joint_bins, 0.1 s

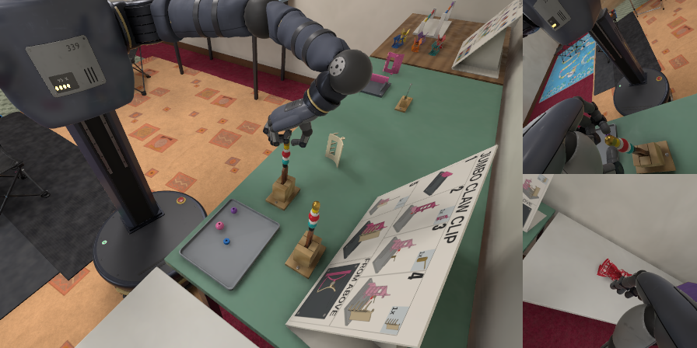R joints 114 67 -76 114 -94 94 -133, 477 -294 384, 0 0 -100, 100 0 0, 96, tips 15 -12 123, 21 106 124, 4 106 125, -13 107 122, -28 104 102. L joints 98 38 -103 54 129 -110 -126, 549 305 181, 0 0 -100, 82 57 0, 9, tips 18 -30 106, 18 -64 108, 6 -43 72, -10 -40 63, -22 -40 56. Torso joints 635. Base. Camera 903 -51 584, -56 44 -70, 63 77 -1

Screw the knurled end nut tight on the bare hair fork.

128 128 128 128 128 128 128 255 128 128 128 128 128 128 128 128 128 128 128 128 128 128 128 128 138 129 137 133 145 155 23 128 128 128 128 128 128 128 128 128 128 128 129 128 128 128 128 128 128 128
